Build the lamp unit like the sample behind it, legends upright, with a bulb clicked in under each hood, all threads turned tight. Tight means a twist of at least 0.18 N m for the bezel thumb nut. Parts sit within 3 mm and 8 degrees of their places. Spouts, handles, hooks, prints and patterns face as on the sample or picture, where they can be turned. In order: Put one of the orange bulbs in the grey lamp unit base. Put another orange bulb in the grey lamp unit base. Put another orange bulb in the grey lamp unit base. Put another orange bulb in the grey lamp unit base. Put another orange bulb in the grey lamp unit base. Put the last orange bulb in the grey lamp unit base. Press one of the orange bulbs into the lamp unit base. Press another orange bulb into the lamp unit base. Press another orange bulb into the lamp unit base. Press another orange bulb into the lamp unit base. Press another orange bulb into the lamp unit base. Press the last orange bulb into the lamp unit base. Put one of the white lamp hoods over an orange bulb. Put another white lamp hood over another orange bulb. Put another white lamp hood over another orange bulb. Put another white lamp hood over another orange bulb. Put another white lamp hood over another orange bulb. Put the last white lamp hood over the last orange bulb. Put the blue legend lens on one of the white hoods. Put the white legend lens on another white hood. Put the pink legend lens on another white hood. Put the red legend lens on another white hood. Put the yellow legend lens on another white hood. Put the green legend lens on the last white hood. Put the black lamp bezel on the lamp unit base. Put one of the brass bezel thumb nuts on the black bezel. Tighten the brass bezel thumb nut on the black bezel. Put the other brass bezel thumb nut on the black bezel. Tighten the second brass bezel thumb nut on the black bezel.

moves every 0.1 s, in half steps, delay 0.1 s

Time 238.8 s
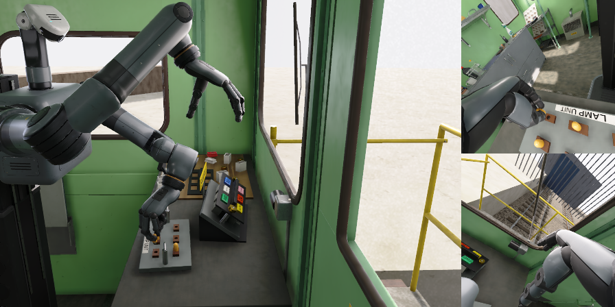C518 R493554487499600500600501496096t517487622i529606623m506607625r482607621e424549425 L451640493500600501560499580004t517462623i525442624m506442624r486457556e437607592

L500512500t501494498i500504499m500504498
L500510500
hold
hold
L500500500
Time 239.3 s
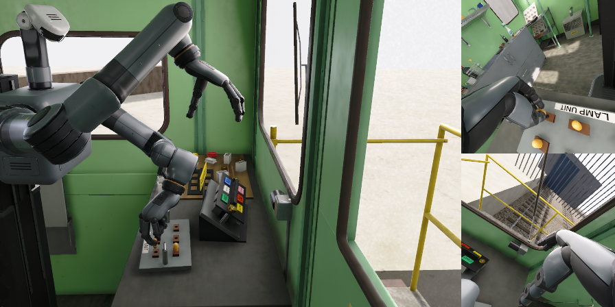C518 R493554487499600500600501496096t517487622i529606623m506607625r482607621e424549425 L451643493500600500560499580004t517463623i525442625m506442624r486457556e436607591

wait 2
L500502500496500501500
L500506502494500501500
L501508504494500501500
L500508502494500499500
L502508500
L500508500
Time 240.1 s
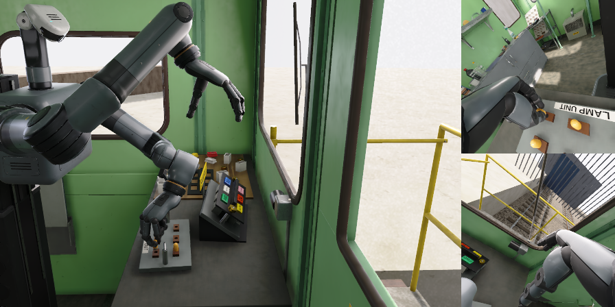C518 R493554487499600500600501496096t517487622i529606623m506607625r482607621e424549425 L452645493500600496560503580004t517463623i525442625m506442624r486457556e435609593

L500510500
L500510500
L500510500
L498510500
L498510500
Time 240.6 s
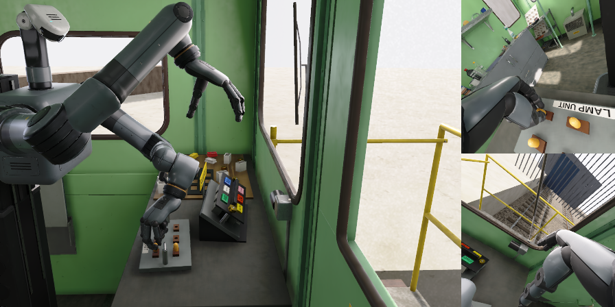C518 R493554487499600500600501496096t517487622i529606623m506607625r482607621e424549425 L452647493500600496560503580004t517463623i525442625m506442624r486457556e434610593

L500508500
hold
L500498500t501491497i500505498
hold
hold
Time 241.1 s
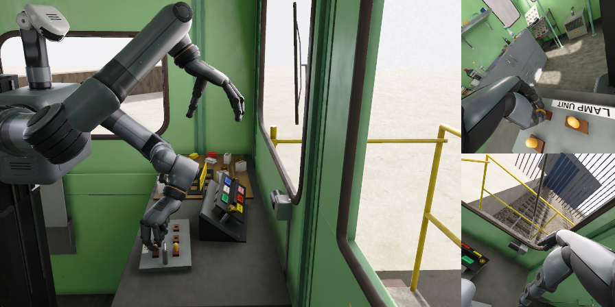C518 R493553487500600500600500496096t517487622i529606623m506607625r482607621e424549425 L452648493500600496560503580004t517463623i524442624m506443623r486457556e434610593

hold
hold
hold
Lt500496499i500502499m500502500
Lt500501500i500501500m500501500
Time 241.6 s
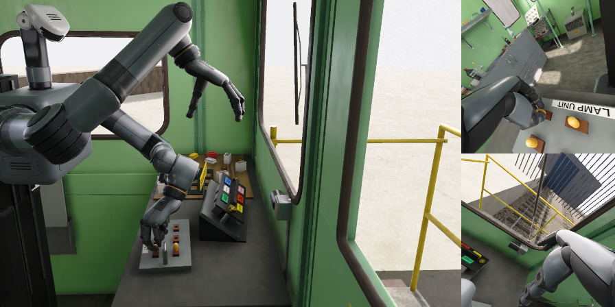C518 R493554487499600500600501496096t517487622i529606623m506607625r482607621e424549425 L452648493500600496560503580004t517463623i524442624m506443624r486457556e434610593

Li500499500m500499500
Lt500501500i500498500m500498500
Lt500502500i500497500m500497500
Lt500503500i500497500m500497500
Lt500508500i501493500m500492500r500501504
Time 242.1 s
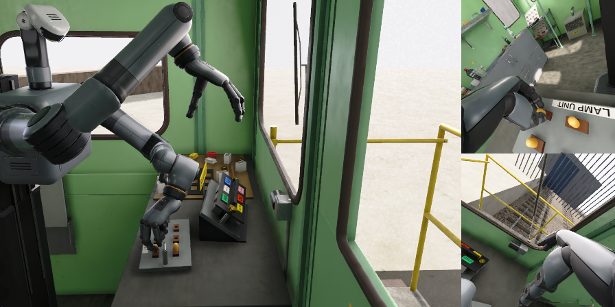C518 R493554487499600500600501496096t517487622i529606623m506607625r482607621e424549425 L452648493500600496560503580009t517466624i525439624m506440624r486457556e434610593

Li500495500m500494500r500502506
Lr500503507
Lr500501506
L500490502m500499501r500500504
L503470504
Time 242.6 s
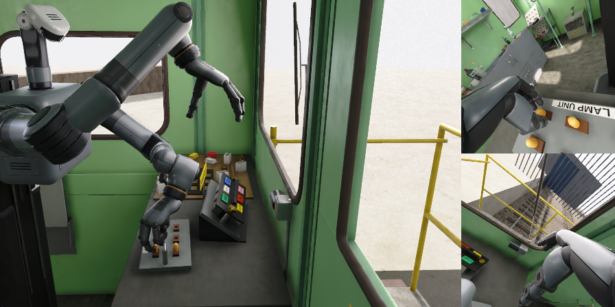C518 R493554487499600500600501496096t517487622i529606623m506607625r482607621e424549425 L452648493500600496560503580022t517473624i525434624m506434624r487460564e434610593

L512448512500498500500r500500502
L522432525500496500500i500499500
L534420537500490500500
L544416548500482502500
L549418555500472502500
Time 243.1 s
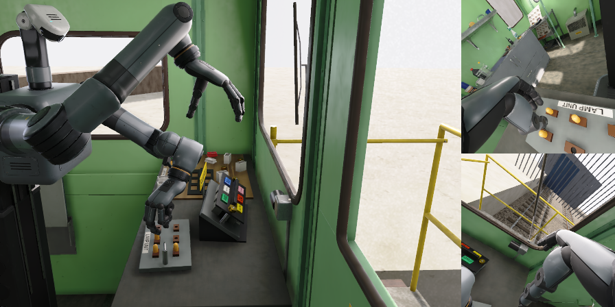C518 R493554487499600500600501496096t517487622i529606623m506607625r482607621e424549424 L456633498501600495557503582023t517473624i525433624m506433625r487460567e437606596

L550418559502462500500
L548418559502456500500
L546418559500454500500
L547426563500454502500
L550436571502454502500
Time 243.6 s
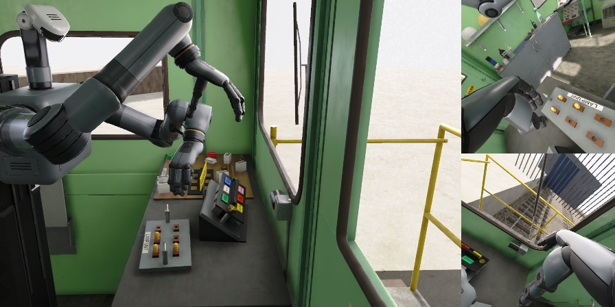C518 R493554487499600500600501496096t517487622i529606623m506607625r482607621e424549424 L469611513502600496525504597023t517473624i525433624m506433625r487460567e438599609

L555456580502454500500
L555480588502454500500
L554496597500454500500
L550502599500454500500
L545506602502454502500
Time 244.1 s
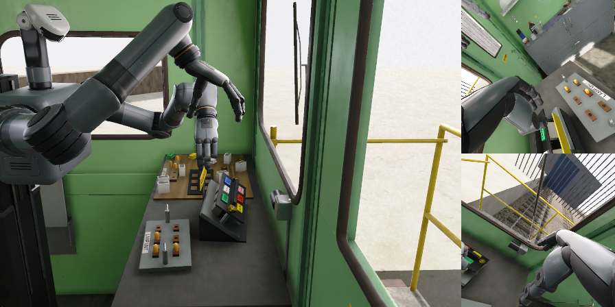C518 R493554487499600500600501496096t517487622i529606623m506607625r482607621e424550424 L484601535503600497483503598023t517473624i525433624m506433625r487460567e433595623

L537508603502454502500
L531512604502454500500
L523514608502454500500
L516518609500454500500
L509524608500454500500
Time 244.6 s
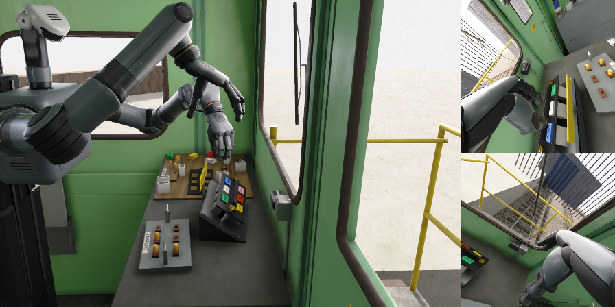C518 R493554487499600500600501496096t517487622i529606623m506607625r482607621e424550424 L494604567503600499439502579023t517473624i525433624m506433625r487460567e416595640

L501528607502454502500
L493530606502454502500e428508532
L482530604500454502500e420512529
L476532603500454502500e419510525
L468532602502454502500e416510520
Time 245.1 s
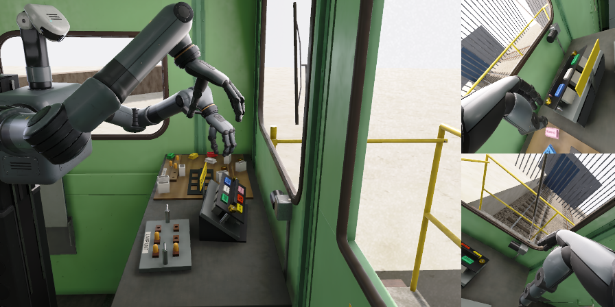C518 R493554487499600500600501496096t517487622i529606623m506607625r482607621e424550424 L492611595502600499412502547023t517473624i525433624m506433625r487460567e395597649

L461532599502454500500
L455532596500454500500
L448532593500454502500
L444532590502454502500
L437534587502454502500
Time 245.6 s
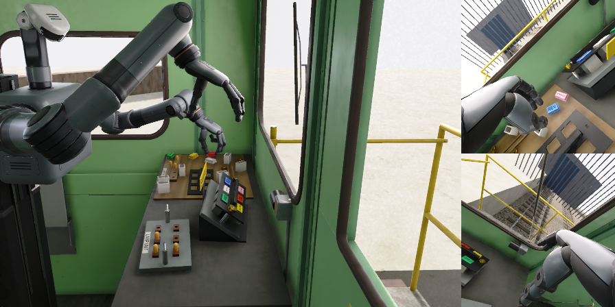C518 R493554487499600500600501496096t517487622i529606623m506607625r482607621e424549424 L481620622502600500400502506023t517473624i525433624m506433625r487460567e372601650

L433534586500454502500
L430532582500454502500
L428532579500452502500
L425534575500452502500
L420534572498456502500
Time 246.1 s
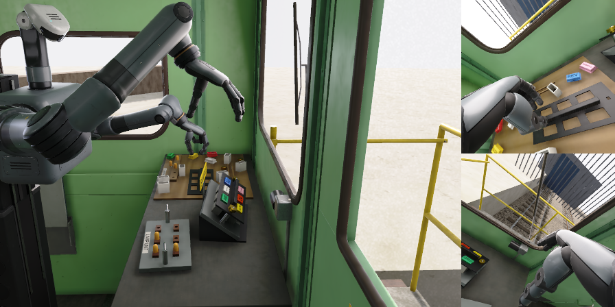C518 R493554487499600500600501496096t517487622i529606623m506607625r482607621e424549424 L463628644501600501407501463023t517473624i525433624m506433625r487460567e351606642

L418534570498460502500
L421534565500466502500
L426532558500476502500
L439530546500486500500
L458530531500492500500
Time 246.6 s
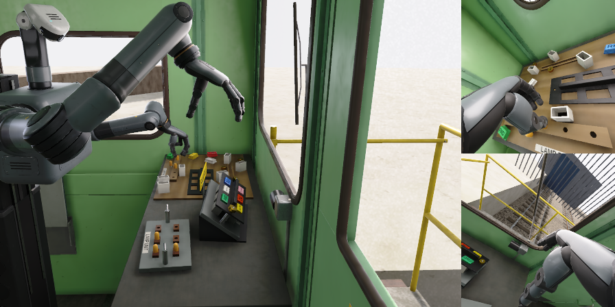C518 R493554487499600500600501496096t517487622i529606623m506607625r482607621e424549424 L442637662500600500422500437023t517473624i525433624m506433625r487460567e334608631

L477522518
L491510508
hold
hold
L502500498
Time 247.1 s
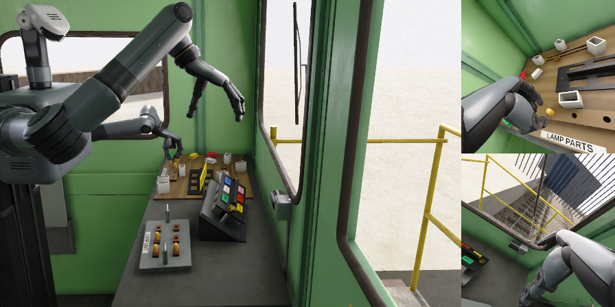C518 R493554487499600500600501496096t517487622i529606623m506607625r482607621e424549424 L438640665500600500424500436023t517473624i525433624m506433625r487460567e332608629

L506502497
L512508496
L513516494502500500500
L511522494
L506524497
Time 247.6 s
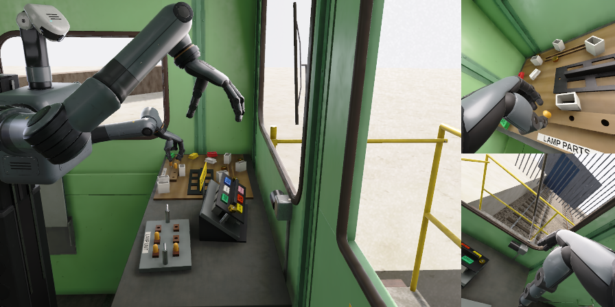C518 R493554487499600500600501496096t517487622i529606623m506607625r482607621e424549424 L440643664500600500423500436023t517473624i525433624m506433625r487460567e333609629

L502524500
L500522500
L500518500
L500512500
hold
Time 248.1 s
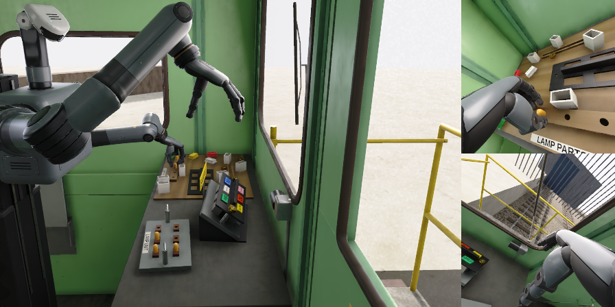C518 R493554487499600500600501496096t517487622i529606623m506607625r482607621e424549424 L441649664500600501423501436023t517473624i525433624m506433625r487460567e334611628

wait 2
Lt500495500i500504500m500506500
hold
Lt500495500i500504500m500506500
Lt500496500i500504500m500506499
Lt500496500i500504500m500506500
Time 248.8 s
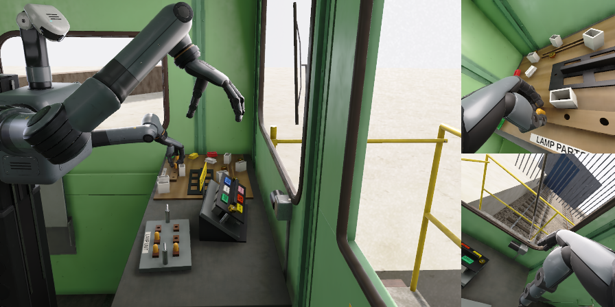C518 R493554487499600500600501496096t517487622i529606623m506607625r482607621e424549424 L441649664500600501423501436014t517469624i525437624m506439625r487460567e334611628

Lt500496500i500504500m500506500
Li500504500m500503500
Lt500501500i500504500m500500499
Li500505500m500499499
Li500505500
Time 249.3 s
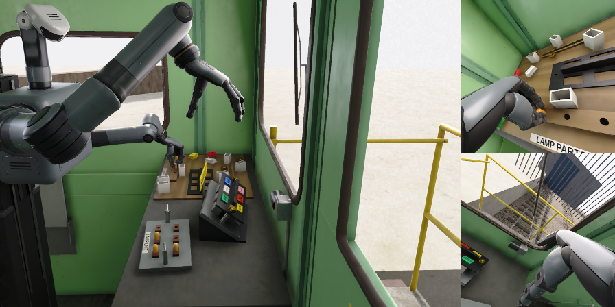C518 R493554487499600500600501496096t517487622i529606623m506607625r482607621e424549424 L441649664500600501423501436007t517466624i524442625m506443625r487460567e334611628

Lt500495499i500500499m500503500
Lt500490498i500501499m500505499r500500498
Lt500491498i500500499m500504499r500500497
Li500502499m500504498
L500498500t500492498i500503499m500505498r500500497
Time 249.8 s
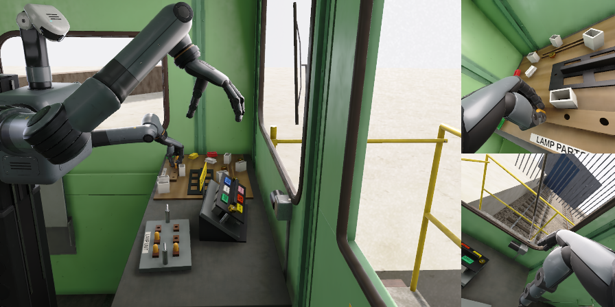C518 R493554487499600500600501496096t517487622i529606623m506607625r482607621e424549424 L441649664500600501423501436005t517465624i524443624m506443625r487460565e334611628

L500494500m500505497r500500497
L500488500t501492497
L498484500r500500497
L500476498
L502464498e498488514
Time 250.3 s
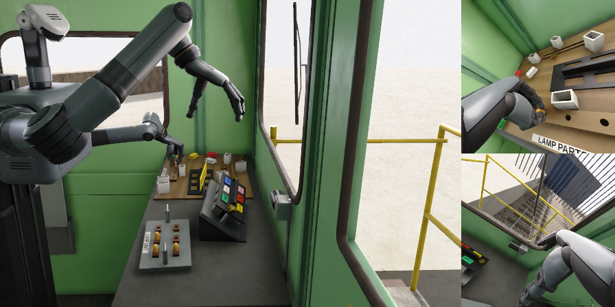C518 R493554487499600500600501496096t517487622i529606623m506607625r482607621e424549424 L440647664500600501423501436004t517465623i524444624m506443625r487460561e334610628

L512452486500502500500t500492498r500499497
L526446463500504500500
L539448441500510500500
L548452423500516500500
L553458414500522500500m500506498r500499499
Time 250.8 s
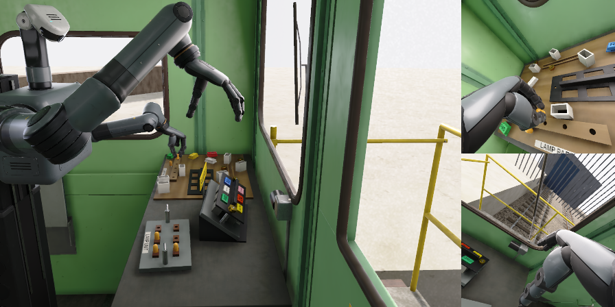C518 R493553487499600500600501496096t517487622i529606623m506607625r482607621e424549425 L445635657501600501421501438004t517465623i524444624m506443625r487459557e338609633

L551460413500528500500e550492536
L544466418500528500500t501491497i500504498m500507497r500498499e548490533
L532472432498522500500t500492498i500503499m500506497e542492524
L525476443498518500500e540504512
L524476449500518500500e564574457
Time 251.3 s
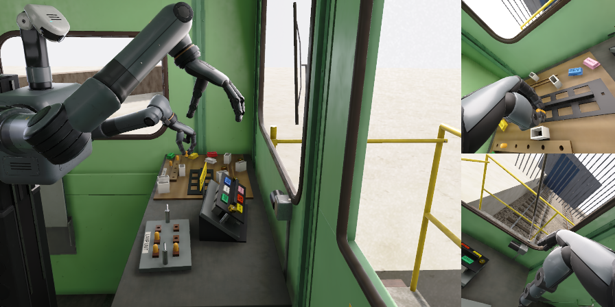C518 R493554487499600500600501496096t517487622i529606623m506607625r482607621e424549424 L458624634500600501409501458004t517465624i524444624m506444625r486457556e353607642

L526478445500518500500e596636391
L526478437498520500500e609624373
L526476433498520500500t501490497i500504499m500507497e596572404
L526470423500524500500t501491497i500503499m500506497e591542421
L526464413500528500500t500492497e593526434
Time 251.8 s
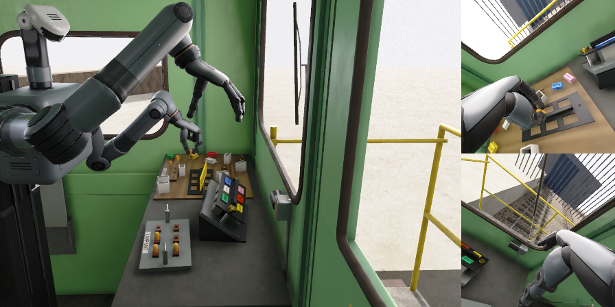C518 R493554487499600500600501496096t517487622i529606623m506607625r482607621e424549425 L464618618501600500403501475004t517465624i524444624m506444625r486457556e378632616

L525462405500530500500t500492498e585510452
L525462401500530502500e576498469
L520462399500530500500
L516462398500530500500t500491497e565484491
L512464399498530500500t501489497i500503499e563476512
